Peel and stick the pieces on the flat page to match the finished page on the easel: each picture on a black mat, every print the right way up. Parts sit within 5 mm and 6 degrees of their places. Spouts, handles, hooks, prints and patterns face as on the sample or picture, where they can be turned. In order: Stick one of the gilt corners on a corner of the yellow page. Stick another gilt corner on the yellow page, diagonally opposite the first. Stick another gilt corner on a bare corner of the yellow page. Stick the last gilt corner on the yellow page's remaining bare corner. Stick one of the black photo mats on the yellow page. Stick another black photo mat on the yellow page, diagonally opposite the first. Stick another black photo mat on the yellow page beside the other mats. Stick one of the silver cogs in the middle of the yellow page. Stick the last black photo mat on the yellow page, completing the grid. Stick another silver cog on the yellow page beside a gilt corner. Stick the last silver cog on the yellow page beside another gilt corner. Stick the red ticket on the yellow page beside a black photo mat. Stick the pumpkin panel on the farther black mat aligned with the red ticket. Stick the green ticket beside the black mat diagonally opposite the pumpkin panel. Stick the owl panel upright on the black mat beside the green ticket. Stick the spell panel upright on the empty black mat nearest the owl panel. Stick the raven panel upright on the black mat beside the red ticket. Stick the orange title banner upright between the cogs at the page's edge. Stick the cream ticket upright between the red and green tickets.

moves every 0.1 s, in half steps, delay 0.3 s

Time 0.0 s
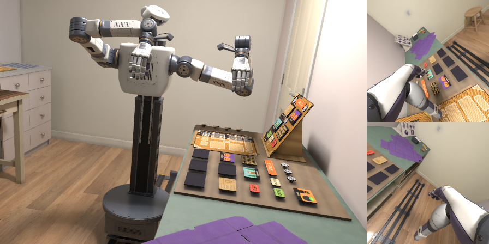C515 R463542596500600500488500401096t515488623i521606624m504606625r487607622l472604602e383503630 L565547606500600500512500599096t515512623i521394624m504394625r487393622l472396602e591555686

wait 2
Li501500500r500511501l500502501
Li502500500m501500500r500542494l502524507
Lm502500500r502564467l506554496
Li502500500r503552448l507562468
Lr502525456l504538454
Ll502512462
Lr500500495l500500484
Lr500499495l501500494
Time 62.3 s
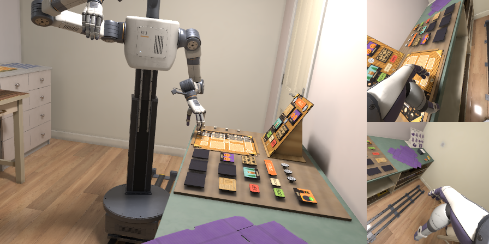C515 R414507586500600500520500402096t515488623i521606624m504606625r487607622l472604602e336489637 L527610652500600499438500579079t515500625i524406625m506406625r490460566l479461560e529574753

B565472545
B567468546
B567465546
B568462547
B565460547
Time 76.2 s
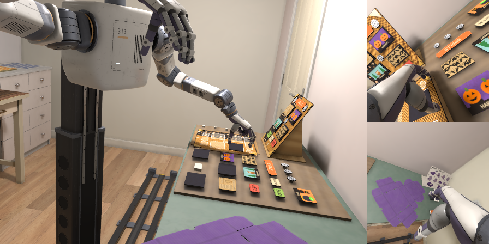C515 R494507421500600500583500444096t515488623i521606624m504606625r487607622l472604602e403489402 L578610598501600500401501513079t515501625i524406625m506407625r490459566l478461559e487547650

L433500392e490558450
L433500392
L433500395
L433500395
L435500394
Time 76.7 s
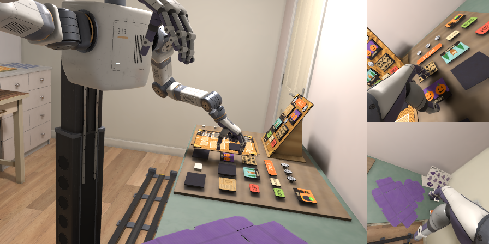C515 R494507421500600500583500444096t515488623i521606624m504606625r487607622l472604602e403489402 L562610572500600500401500512079t515501625i524406625m506407625r490459566l478461559e484560640

L435500394e487556417
L435502394e486550415
L432500394e482546410
L434500397e478540409
L438500402e478532411
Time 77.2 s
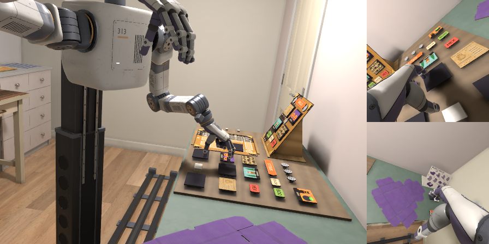C515 R494507421500600500583500444096t515488623i521606624m504606625r487607622l472604602e403489402 L546610547500600500401500512079t515501625i524406625m506407625r490459566l478461559e480575622

L445502411e482524420
L456506425e500516440
L465512444e517510462
L477516463e524504482
L485516476e521502491
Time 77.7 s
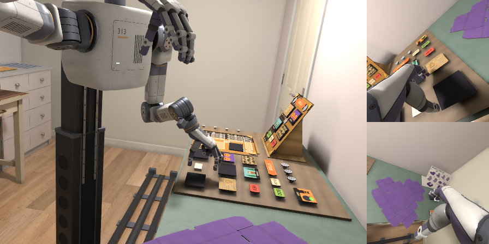C515 R494507421500600500583500444096t515488623i521606624m504606625r487607622l472604602e403489402 L530610522500600500401500512079t515501625i524406625m506407625r490459566l478461559e476584601

Le513500498
L498504497
hold
hold
hold
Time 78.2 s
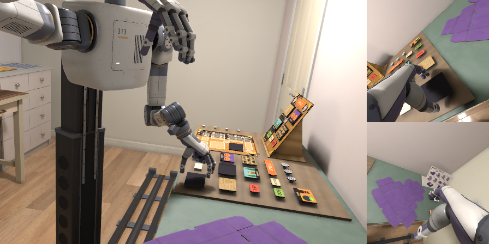C515 R494507421500600500583500444096t515488623i521606624m504606625r487607622l472604602e403489402 L525613513500600500401500512079t515501625i524406625m506407625r490459566l478461559e480585595

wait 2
L500508500
L500518503i500501500m500501500
L500524503i500502500
L501524502t500498500
L500520500t500499500m500501500
L500512500t500498500
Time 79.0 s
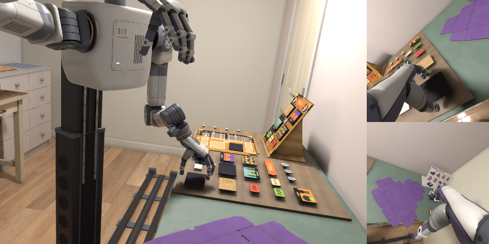C515 R494507421500600500583500444096t515488623i521606624m504606625r487607622l472604602e403489402 L525615513500600500401500513079t515501625i524407625m506407625r490459566l478461559e479585596

L499506498t500501500i500501500m500501500
Lt500501500i500502500r500500499l501500499
Lt500499499i500500501r500500501l501500500
L500500500t500496499i500501500m500503500
Lt500496500r500500501l500500501
